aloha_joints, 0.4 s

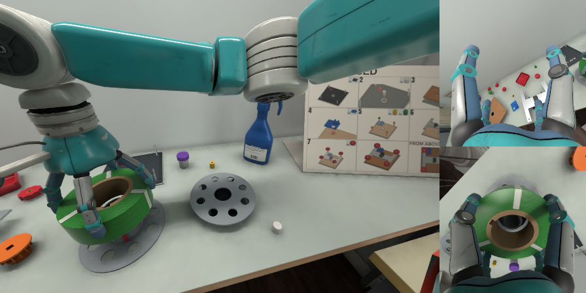R joints 67 11 -64 82 65 -96 88, 413 22 1035, 0 0 -100, 99 -16 0, 124, tips 0 -69 123, 68 0 124, 0 68 124, -68 0 124. L joints -27 96 49 144 -117 43 -26, 400 325 1361, 89 -28 -35, -24 -96 16, 126, tips 0 73 123, 73 0 123, 0 -73 123, -73 0 123. Torso joints 621. Base. Head -32 30. Camera 153 -48 1240, 73 -46 -50, -53 -85 0
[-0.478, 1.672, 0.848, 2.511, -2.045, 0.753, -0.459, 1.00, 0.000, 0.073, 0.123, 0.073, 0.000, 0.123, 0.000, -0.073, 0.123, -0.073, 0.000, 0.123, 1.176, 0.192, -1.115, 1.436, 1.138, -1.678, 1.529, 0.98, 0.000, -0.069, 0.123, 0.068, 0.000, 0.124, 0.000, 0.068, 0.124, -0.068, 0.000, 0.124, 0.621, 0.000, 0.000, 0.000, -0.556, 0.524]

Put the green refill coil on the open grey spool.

[-0.478, 1.671, 0.849, 2.512, -2.045, 0.754, -0.459, 1.00, 0.000, 0.073, 0.123, 0.073, 0.000, 0.123, 0.000, -0.073, 0.123, -0.073, 0.000, 0.123, 1.147, 0.181, -1.139, 1.411, 1.108, -1.643, 1.515, 0.86, -0.001, -0.029, 0.125, 0.015, -0.004, 0.122, -0.006, 0.013, 0.121, -0.005, -0.004, 0.118, 0.621, 0.000, 0.000, 0.001, -0.554, 0.524]
